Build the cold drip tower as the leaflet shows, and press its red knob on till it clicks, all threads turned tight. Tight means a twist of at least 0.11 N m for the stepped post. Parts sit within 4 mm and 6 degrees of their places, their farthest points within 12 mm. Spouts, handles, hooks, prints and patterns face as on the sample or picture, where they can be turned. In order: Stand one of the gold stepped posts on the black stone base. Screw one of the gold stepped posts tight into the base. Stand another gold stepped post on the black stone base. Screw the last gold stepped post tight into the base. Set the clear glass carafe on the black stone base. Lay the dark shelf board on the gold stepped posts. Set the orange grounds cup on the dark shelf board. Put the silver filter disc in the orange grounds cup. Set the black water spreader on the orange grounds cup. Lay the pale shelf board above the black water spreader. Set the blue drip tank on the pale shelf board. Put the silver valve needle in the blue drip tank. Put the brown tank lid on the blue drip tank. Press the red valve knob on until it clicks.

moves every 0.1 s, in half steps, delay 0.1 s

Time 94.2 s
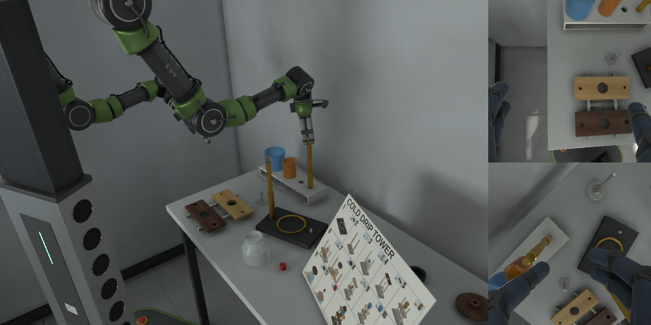C529 R541669593510599493493494400044t500469645i512530647m488530646e460615530 L441673624539591512543493410126t500575645i512426647m488426647e347621576

R510500577498480517500
R508502555500486512500
R500500530501492506500
hold
hold
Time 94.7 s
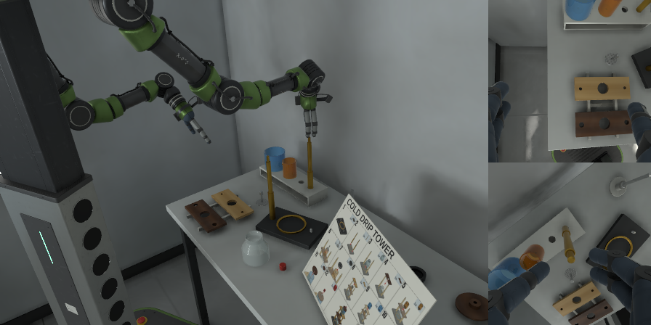C529 R543669606501600493505493400044t500469645i512530647m488530646e473604541 L441673625539591512543493410126t500575645i512426647m488426647e347621576

R497496499500500500500
hold
hold
hold
hold
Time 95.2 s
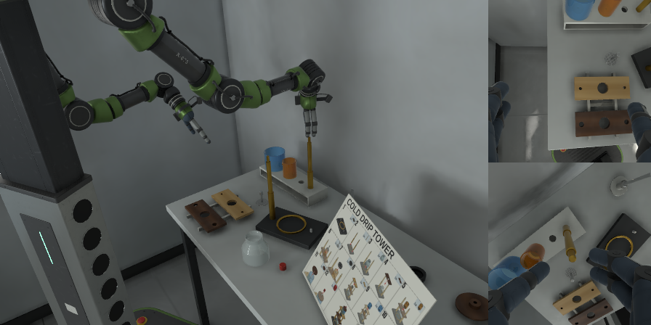C529 R543669606500600493505493400044t500469645i512530647m488530646e474604542 L441673625539591512543493410126t500575645i512426647m488426647e347621576

hold
R495496498
hold
hold
hold
R496510500
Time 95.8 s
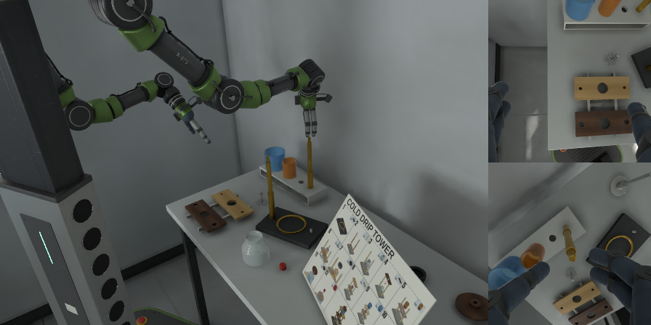C529 R543669606500600493505493400044t500469645i512530647m488530646e473604542 L441673624539591512543493410126t500575645i512426647m488426647e347621576

R495524498
R495542498
R494554497t500503500i500496500m500496500
R496556497t500504500i500495500
R496552497i500495500m500495500
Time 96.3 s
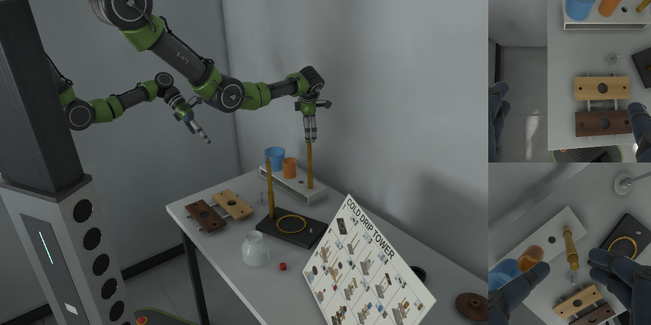C529 R543675606500600493505493400043t500469645i512529647m488530646e474603542 L441673625539591512543493410126t500575645i512426647m488426647e347621576

R496542497t500504500i500496500m500496500
R496532497t500500501i500499500m500500501
R496518497t500507499i500495499m500495499
Rt500502500i500499500m500498500
Rt500509497i500493498m500493498
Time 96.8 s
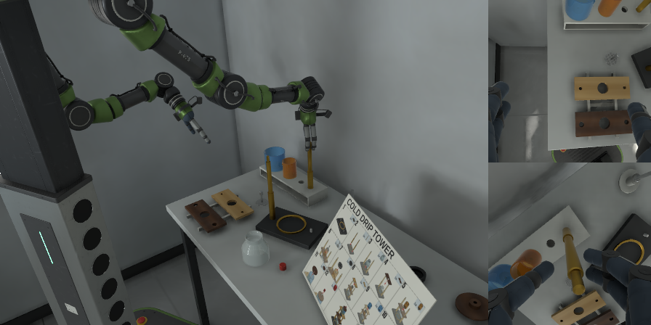C529 R543684606500600493505493400034t500474645i512524646m488525647e476601544 L441673625539591512543493410126t500575645i512426647m488426647e347621576

Rt500502501i500498501m500498501
Rt500503501i500496501m500496501
Rt500501502i500497501m500497501
Rt500504500i500495500m500495500
Rt500505500i500494500m500494500
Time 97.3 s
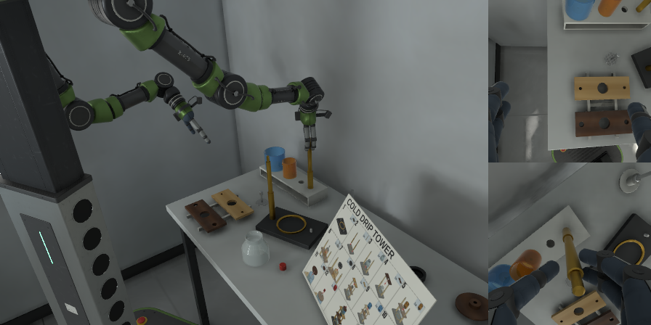C529 R543684606500600493505493400021t500480646i512518647m488519647e476601544 L441673625539591512543493410126t500575645i512426647m488426647e347621576

Rt500505500i500495500m500495500
Rt500505500i500495500m500495500
Rt500505500i500494500m500494500
Rt500505500i500494500m500495500
Rt500499500i500499500m500494500
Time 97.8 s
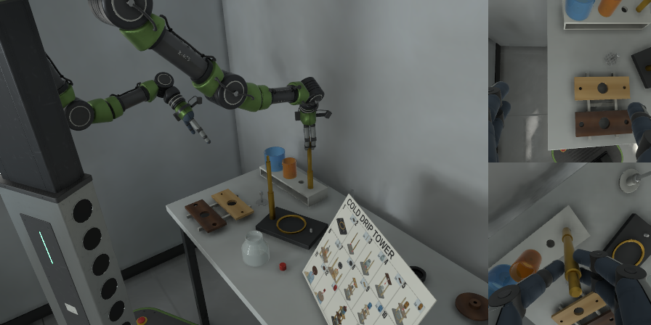C529 R543684606500600493505493400008t500487646i512512647m488511647e476602544 L441673625539591512543493410126t500575645i512426647m488426647e347621576

Rt500505498i500495498m500496498
Rt500515493i500488494m500489495
Rt500524487i500482491m500484491
Rt500519490i500485493m500488494
Rt500518491i500484493
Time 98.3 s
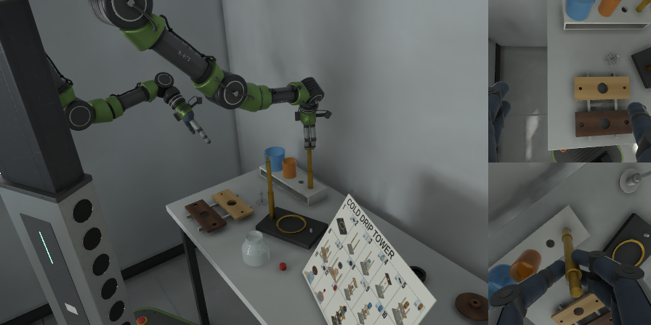C529 R543684606500600493505493400003t500489644i512510647m488507646e476602544 L441673625539591512543493410126t500575645i512426647m488426647e347621576

Rt500517492
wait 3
R497484499
R497472499
R497454499
R497440499
